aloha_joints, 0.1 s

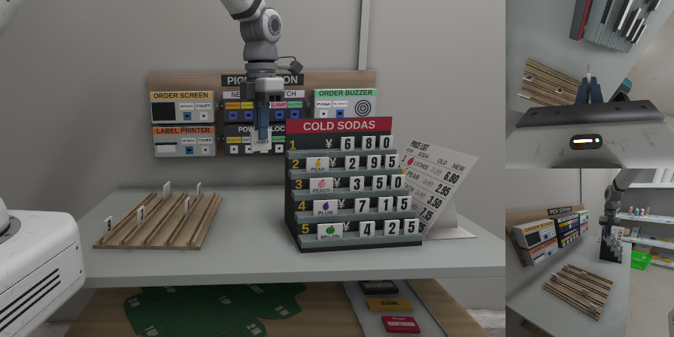R joints 34 32 96 0 52 17, 521 -311 229, 0 1 -100, -78 -62 0, 4. Torso joints 564. Camera -226 -404 337, 96 15 -24, 15 -99 -1
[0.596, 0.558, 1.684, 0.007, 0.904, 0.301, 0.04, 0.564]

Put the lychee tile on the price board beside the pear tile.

[0.664, 0.623, 1.527, -0.004, 0.994, 0.397, 0.00, 0.564]
